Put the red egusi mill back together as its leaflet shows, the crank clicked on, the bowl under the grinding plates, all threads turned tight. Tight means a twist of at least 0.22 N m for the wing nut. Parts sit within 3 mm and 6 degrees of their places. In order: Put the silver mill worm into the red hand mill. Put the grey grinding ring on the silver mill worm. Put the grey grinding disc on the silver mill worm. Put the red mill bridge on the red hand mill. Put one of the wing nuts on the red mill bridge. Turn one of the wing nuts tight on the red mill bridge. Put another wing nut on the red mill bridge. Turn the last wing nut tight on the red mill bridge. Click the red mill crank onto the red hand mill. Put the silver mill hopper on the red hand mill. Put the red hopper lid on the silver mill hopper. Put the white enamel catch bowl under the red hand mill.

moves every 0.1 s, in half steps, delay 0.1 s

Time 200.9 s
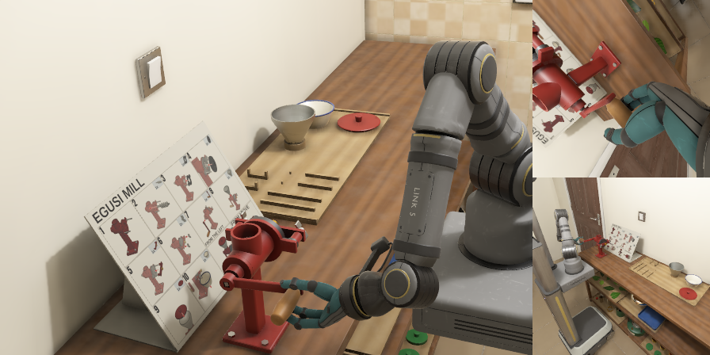C528 R493680481410490541493599509032t513519604i518564605m504564605e559598499

R488574510489502483500m501498500
R480574514489500483500i499497500m501498500
R472570517490500486500
R465566519490500486500m499500500
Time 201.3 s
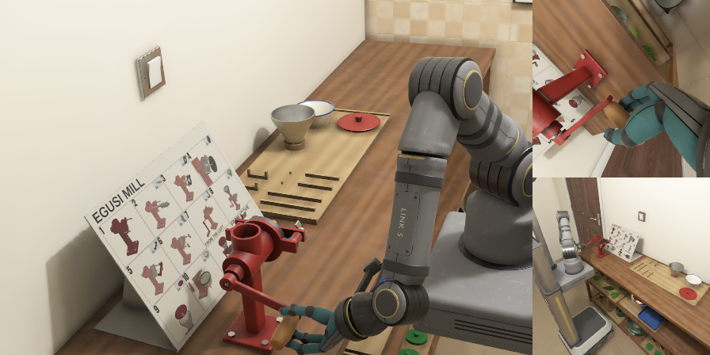C528 R492692482409500542502600504031t513519604i518561605m504562605e554602498

R457560522490500486500i500499500m499500500
R452554525489500485500
R446548529489500485500
R442542529489498485500i500500499
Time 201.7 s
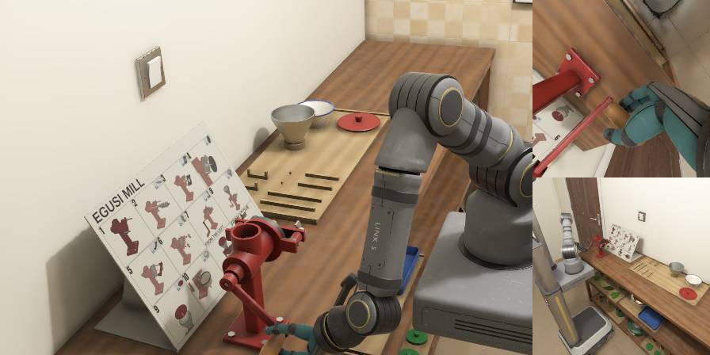C528 R483705486410511542511599498030t513519604i518561606m504562605e546609499

R437534532490498486500
R434526533490498486500
R439516531490500486500i500501500
R447508527492500488500
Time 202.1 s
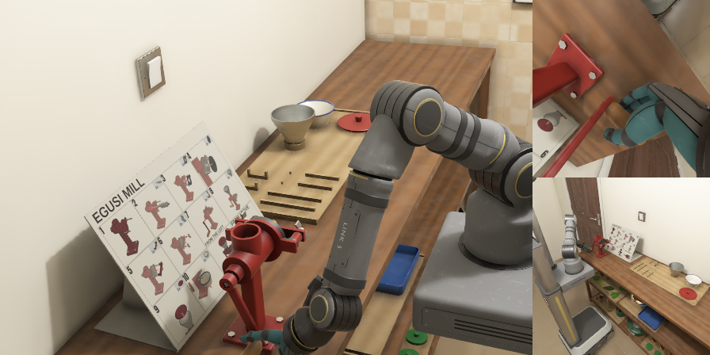C528 R472712491411521541520598492030t513519604i518561605m504562605e540613503

R460502521493500491500
R471500515
R484498509497500497500t500499500
hold
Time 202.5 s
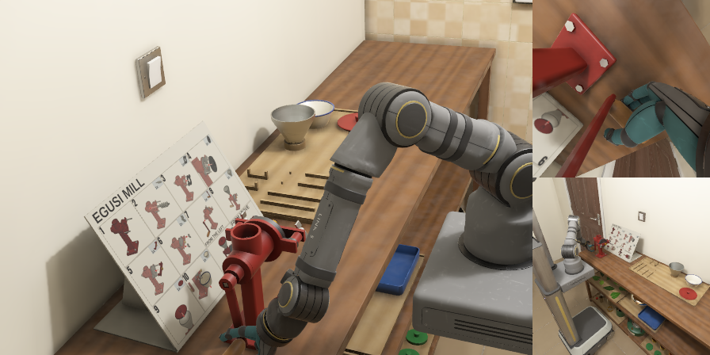C528 R466713494413527541525596488031t513519604i518562605m504562605e538614506

Rt500498500
hold
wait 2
Rt500496500i500504500m500503500
Rt500491500i500509500m500509500
